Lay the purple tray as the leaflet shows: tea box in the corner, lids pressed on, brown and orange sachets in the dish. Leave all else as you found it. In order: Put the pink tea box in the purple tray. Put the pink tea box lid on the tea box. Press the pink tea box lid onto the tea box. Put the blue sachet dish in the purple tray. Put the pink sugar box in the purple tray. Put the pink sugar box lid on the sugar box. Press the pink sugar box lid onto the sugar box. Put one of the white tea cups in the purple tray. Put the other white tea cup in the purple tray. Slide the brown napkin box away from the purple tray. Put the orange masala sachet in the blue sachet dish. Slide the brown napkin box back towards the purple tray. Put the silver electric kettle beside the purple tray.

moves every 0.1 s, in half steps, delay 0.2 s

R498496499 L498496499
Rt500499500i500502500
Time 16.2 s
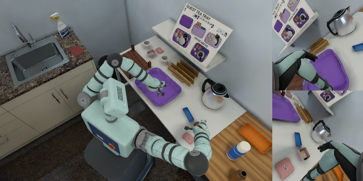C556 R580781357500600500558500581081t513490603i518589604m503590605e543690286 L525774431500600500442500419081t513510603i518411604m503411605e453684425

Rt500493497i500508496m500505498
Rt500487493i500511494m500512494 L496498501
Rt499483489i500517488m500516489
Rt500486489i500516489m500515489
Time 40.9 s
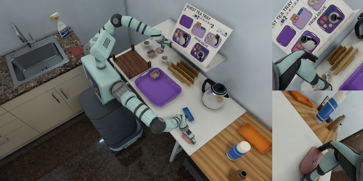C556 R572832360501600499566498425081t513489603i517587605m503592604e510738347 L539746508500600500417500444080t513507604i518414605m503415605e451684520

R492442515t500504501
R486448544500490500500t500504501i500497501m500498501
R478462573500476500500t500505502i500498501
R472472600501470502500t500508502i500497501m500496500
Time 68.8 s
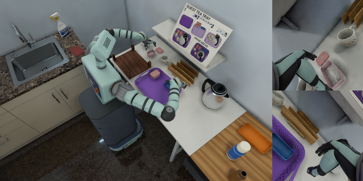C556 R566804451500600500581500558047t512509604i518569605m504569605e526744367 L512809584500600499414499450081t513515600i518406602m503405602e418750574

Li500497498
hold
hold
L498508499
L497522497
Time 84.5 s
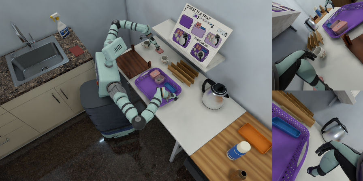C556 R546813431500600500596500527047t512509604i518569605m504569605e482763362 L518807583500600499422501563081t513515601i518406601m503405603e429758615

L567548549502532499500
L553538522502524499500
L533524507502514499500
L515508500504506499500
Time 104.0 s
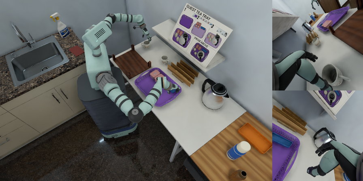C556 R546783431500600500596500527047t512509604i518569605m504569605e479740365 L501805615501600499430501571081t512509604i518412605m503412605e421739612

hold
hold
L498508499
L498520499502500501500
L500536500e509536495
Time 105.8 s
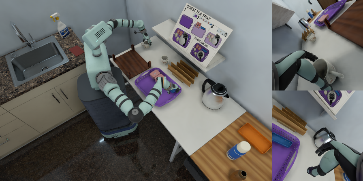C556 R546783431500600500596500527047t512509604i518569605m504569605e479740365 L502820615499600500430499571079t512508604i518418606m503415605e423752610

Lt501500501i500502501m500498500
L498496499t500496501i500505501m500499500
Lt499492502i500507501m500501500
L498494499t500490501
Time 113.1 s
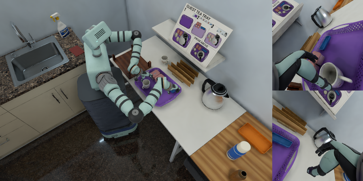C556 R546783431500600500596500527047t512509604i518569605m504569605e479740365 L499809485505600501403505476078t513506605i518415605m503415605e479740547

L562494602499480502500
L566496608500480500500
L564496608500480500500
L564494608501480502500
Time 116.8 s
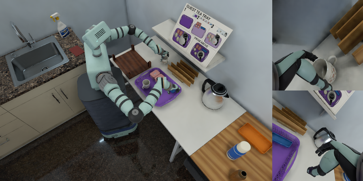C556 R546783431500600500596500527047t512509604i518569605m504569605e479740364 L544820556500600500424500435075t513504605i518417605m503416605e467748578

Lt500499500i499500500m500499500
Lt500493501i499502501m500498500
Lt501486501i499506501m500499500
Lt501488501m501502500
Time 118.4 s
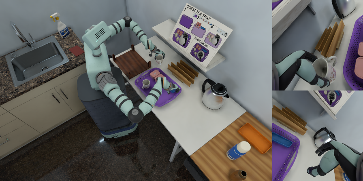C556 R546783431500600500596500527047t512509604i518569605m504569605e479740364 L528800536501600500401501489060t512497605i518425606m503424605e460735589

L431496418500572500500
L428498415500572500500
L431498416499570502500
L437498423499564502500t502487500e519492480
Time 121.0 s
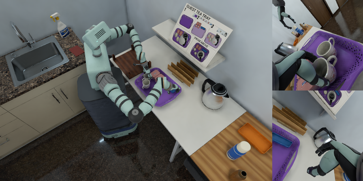C556 R546783431500600500596500527047t512509604i518569605m504569605e479740364 L500819501500600500440500580060t513497605i518425606m503424605e462749585

R434524578500504500500 L499492502t500501500i500499500
R423530592500504500500 L499478502t500502500i500498500m500498500
R419532598500504500500 L497462503t500502500i500498500m500497500
R416534601500506500500 L496444514500494500500t500506500i500494500m500493500
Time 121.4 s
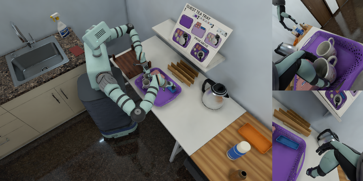C556 R537787442500600500597500525055t512506604i518573605m504573605e483744368 L499819501500600500440500580063t513499605i518423606m503423605e462749585

R417534600500506500500 L491436532500486500500t500505500i500494500
R417532600501506502500 L483452568500470500500
R417532598501506502500 L476476601501452502500t500501500i499498500
R420530595500504500500 L471490619500440500500t500501500
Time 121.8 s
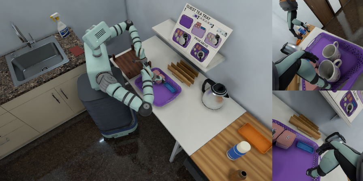C556 R519795464501600500598499521055t512506604i518573605m504573605e494755384 L499808504501600500436500577074t513504605i519417606m503417606e460741589

R428528587500504500500 L471496626500432500500
R446520562 L470498628501428502500e411484552
R467510535 L472498628502430501500e413478543
R485502513502502499500 L473498619502436499500e418478533
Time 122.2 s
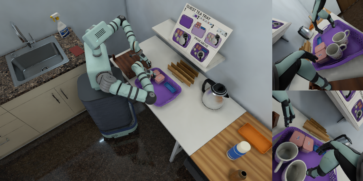C556 R503803485500600499599500517055t512506604i518573605m504573605e502763410 L494805529500600499410500543078t513506605i518415605m503416605e442739604

L476498608502444499500
L483500580502460501500
R499498498501500502500 L488498550502474501500
L494498523
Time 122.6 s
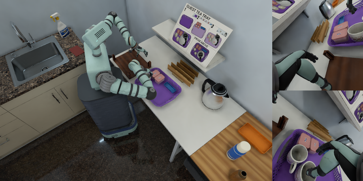C556 R498804490501600500599499516055t512506604i518573605m504573605e503764417 L488805556500600499400500496078t513506605i518415606m503416605e424734611

L497498505500496500500
hold
hold
hold
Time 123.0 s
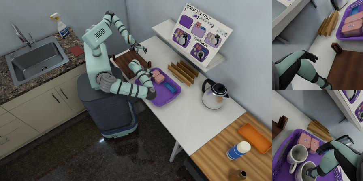C556 R498805490500600500599500516055t512506604i518573605m504573605e503764417 L487805563500600500401500484078t513506605i518415606m503416605e419732612

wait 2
R498496494 L501498496
L500498494
R499498496
hold
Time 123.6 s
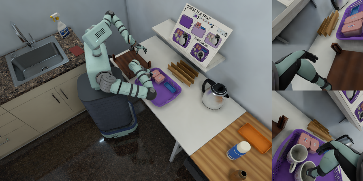C556 R498804489500600500599500516055t512506604i518573605m504573605e503764416 L487805562500600500401500484078t513506605i518415606m503416605e420733612

hold
hold
B496499508
B487498522
L495494497 B478497537
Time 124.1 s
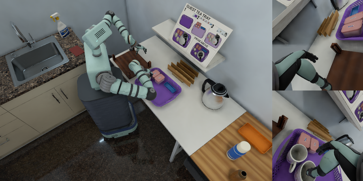C556 R498805490500600500599500516055t512506604i518573605m504573605e503764416 L487805562500600500401500484078t513506605i518415606m503416605e420733612

B470495550
B464494561
B461493567
B460493568
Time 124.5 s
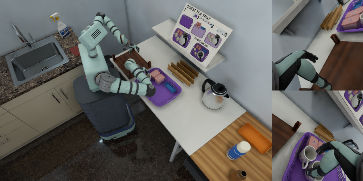C556 R486805497500600500596500529055t512506604i518573605m504573605e501764423 L465805568500600500404500472078t513506605i518415606m503416605e397732610

B462493564
B467494557
B474496546
B482497532
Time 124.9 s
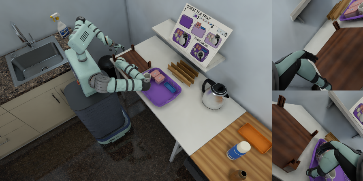C556 R465804505500600500588500547055t512506604i518573605m504573605e494764436 L430805570500600500412500453078t513506605i518415606m503416605e355733598

B491499515
hold
hold
hold
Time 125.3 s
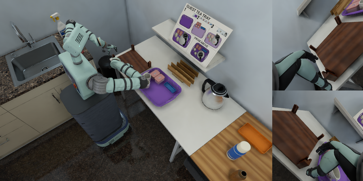C556 R456804507500600500584500554055t512506604i518573605m504573605e490764442 L416805569500600500416500446078t513506605i518415606m503416605e336733589

hold
hold
hold
hold
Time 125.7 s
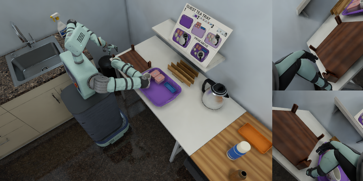C556 R457805508500600500584500554055t512506604i518573605m504573605e490764442 L417805570500600500416500446078t513506605i518415606m503416605e336733589

hold
hold
hold
hold
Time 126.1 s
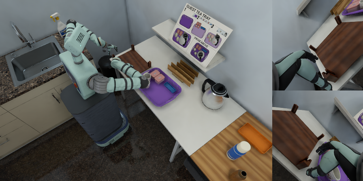C556 R457805508500600500584500554055t512506604i518573605m504573605e490764442 L417805570500600500416500446078t513506605i518415606m503416605e336733589

hold
hold
R500510500t500504500i500497500m500497500 L498510499t500498500i500503500m500503500
R499526504500498500500i500498500m500499500 L494524502500498500500t500492500i500508500m500508500
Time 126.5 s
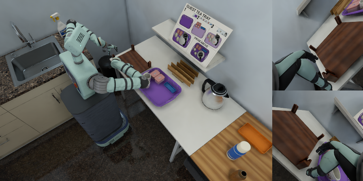C556 R457805508500600500584500554055t512506604i518573605m504573605e490764442 L417805570500600500416500446078t513506605i518415606m503416605e336733589

R499534504t501514499i500492499m500496499 L492532502500496500500t500489500i500511500m500512500
R501536504500498500500t500502500i500497500m500497500 L494534502t500490500i500510500m500512500
R501534502t501510499i500493500m500495500 L496532501t500491500i500508500m500505500
R499530498t500496500i500501500m500499500 L498526499t500497500i500503500m500504500
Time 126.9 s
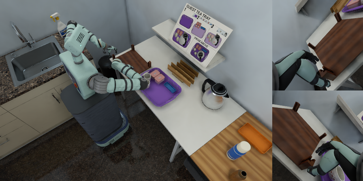C556 R457811509500600500584500555043t513514604i518568605m504571605e488768442 L416811571500600500417500445059t513497605i517425606m503425605e336736590

R499524496 L499522498t500498500i500503500
R499520496i500503500 L499518498t500502500i500500499m500501500
L499510498t500494499i500505499m500502499
R499500498 Lt500500499i500501500m500501500
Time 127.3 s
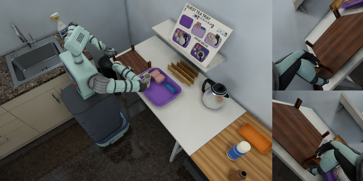C556 R457818509500600500583500555044t513512604i518568605m504569605e487772440 L416818571500600500417500445048t513492605i517431606m503431606e337740590

Lt500497500i500503500m500502500
Lt500501500i500498500m500499500
Lm500499500
Lm500499500
Rt500503500i500497500m500498500 Lt500497500i500503500m500503500
Rt500505500i500495500m500496500 Lt500495500i500505500m500505500
Rt500505500i500495500m500496500 Li500505500m500505500
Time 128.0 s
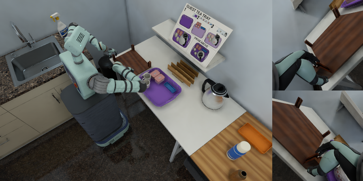C556 R457819509500600500583500555046t513511604i518569605m504569605e486773440 L416819571500600500417500445046t513490604i517431605m503431605e337741590

Rt500505500i500495500m500495500 Lt500495500i500505500m500505500
Ri500495500m500496500 Lt500496500i500504500m500505500
Rt500503500i500495500m500496500 Lt500496500i500504500m500505500
Rt500503500i500495500m500496500 Lt500496500i500504500m500505500
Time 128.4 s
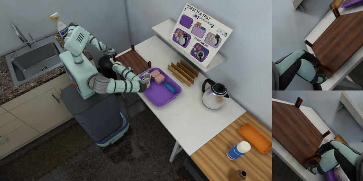C556 R457819509500600500583500555035t513516604i518562605m504564605e486773440 L416819571500600500417500445034t513484605i517438605m503437605e337741590

Rt500503500i500495500m500496500 Lt499496500i500504500m500505500
Rt500503500i500495500m500496500 Lt499496500i500504500m500505500
Rt500503500i500501500m500496500 Lt500496500i500504500m500501500
Rt500504500i500501500m500496500 Lt500495500i500504500
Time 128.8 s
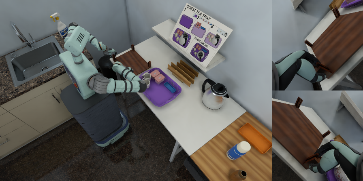C556 R457819509500600500583500555026t513519604i518557605m504559605e486773440 L416819571500600500417500445025t513480605i517442605m503443605e337741590

R497498497m500496500 L499496496t500499500i501500500m500501500
Rt500504500m500501500 Lt501490497i500506498m500505498
Rt500504499i500496499m500498499 Lt502479493i500514496m500509497
Rt501515496i499488497m500494498 Lt503472488i499519493m500512495
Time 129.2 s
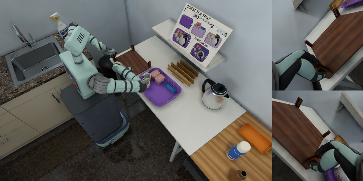C556 R457819509500600500583500555022t513523604i518558606m504557606e486773440 L416819571500600500417500445021t513477605i518444605m503444606e337741590

Rt502524491i499482494m500489496
R499496498t503526489i499481493m500489496 Li499519493m501512496
R499492498499500502500t503527489i500481493m500488496 L501490498501500502500t503473489
R502486499497500505500 L504484499497500505500
R504478501495500506500t503526489 L504478501496500507500
R504476501496500507500t503527488 L506474500496500507500
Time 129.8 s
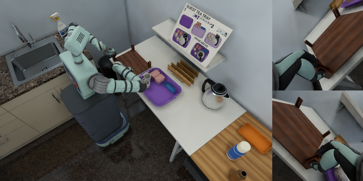C556 R457818509499600499583501555018t513525604i517555605m503556605e486773440 L416818571499600500417499445018t513476604i518445605m504445606e337741590

R504478501496500507500 L506476500495500506500
R504484501497500505500 L506480498495500506500
R502490499499500502500 L503486497
hold
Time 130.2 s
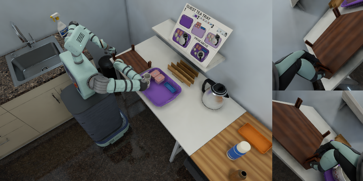C556 R458814510494600496583507555018t513525604i519555605m503555605e488770440 L417815572494600496417493445018t513476604i519446605m504445606e338738590

R499496498
hold
hold
R505498503 L506494500
R514498506 L514494506
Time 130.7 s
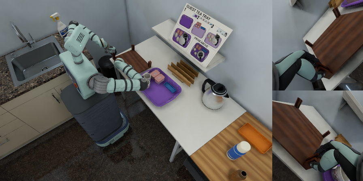C556 R458813510493600495583509555018t513524604i519555605m503555605e488769440 L417814572493600495417491445018t513476604i519446605m504445606e339737590

R527498515 L529494514
R539498524 L540494523
R549496531 L550494529e539500503
R554498534 L556494533e547498503
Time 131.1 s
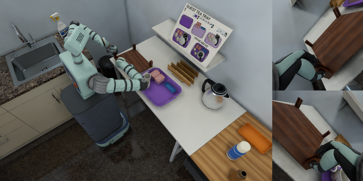C556 R462813513493600495583509555018t513524604i519554605m503555605e488769440 L421813575493600495417491445018t513476604i519446605m504445606e341737590

R557498535 L557492535e544506501
R557496535 L557494535e544510499
R557494537 L558494535t504472488m500511495
R557498537 L558494535
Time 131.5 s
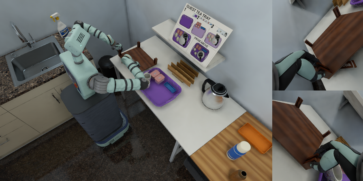C556 R475814521492600495583509555018t513524604i519554605m503555605e489767441 L433814583492600495417491445018t513476604i519446605m504445606e350738591

R557498535 L557494535
R557496535 L558494535
R557496535 L558494535
R557496535 L558494535
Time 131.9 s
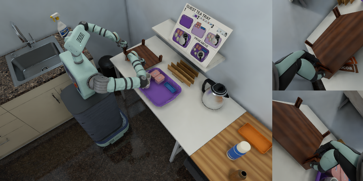C556 R488813530492600495583509555018t513524604i519554605m503555605e488765445 L446813591492600495417491445018t513476604i519446605m504445606e360740590

R555496536 L557494535
R557496537 L557494535
R557496535 L558494535
R554496534 L557494535
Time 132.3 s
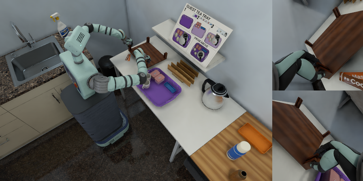C556 R500813538492600495583509555018t513524604i519554605m503555605e487763451 L459813600492600495417491445018t513476604i519446605m504445605e371743588

R549496531 L551494531
R541496525 L543494525
R526496517 L530492516
R515496508 L515494508
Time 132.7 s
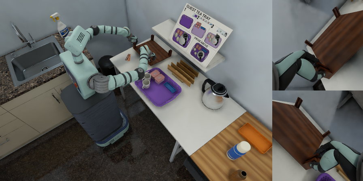C556 R512813546492600495583510555018t513524604i519554605m503555605e483761460 L471814607492600495417491445018t513476604i519446605m504445605e383747582

R505496503t504528488i498483494 L506494500
hold
hold
hold
